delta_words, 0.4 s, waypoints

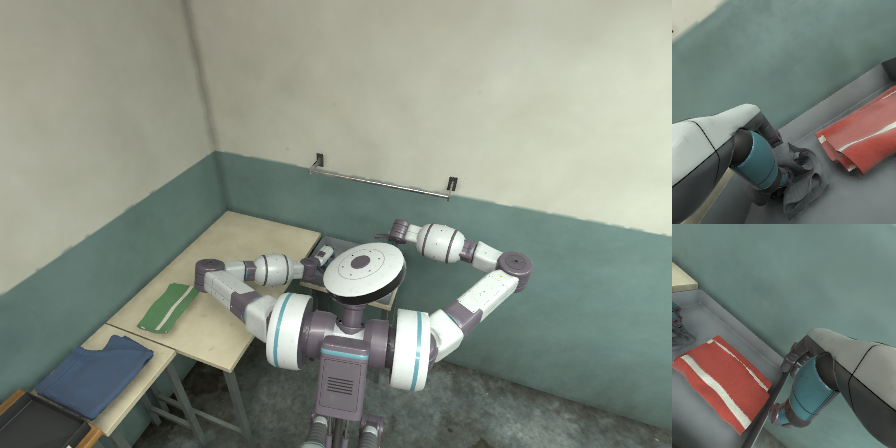R 273 1164 1339, 0 100 -1, 18 1 98, 61, tips 22 17 154, 30 98 155, 6 99 155. L -19 1325 1468, 22 83 51, -33 56 -76, 9, tips 19 -36 154, 30 -66 156, 5 -65 156. Base. Camera 2093, 0 59 80, 100 -1 0

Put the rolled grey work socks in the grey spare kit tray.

R left 1 tipaway 0 open 1t500500500i500501500m500500500 L left 2 up 3 near 5 tipnear 7 tipleft 3 open 52t503520499i500467499m501466498 B500500500
